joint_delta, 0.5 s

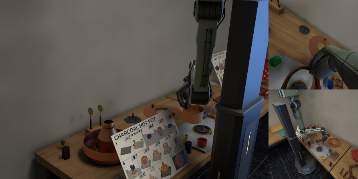R joints 56 -1 106 12 -92 -45, 326 -296 154, -33 5 -94, 93 -16 -33, 0, tips 20 48 148, 31 65 149, 7 66 150, -14 52 68. Torso joints 794. Base. Camera -568 1226 872, 62 -71 -34, -75 -66 2

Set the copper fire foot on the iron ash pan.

R599501491440530667500t501523490i498490496m500488493r500500500 B500500500
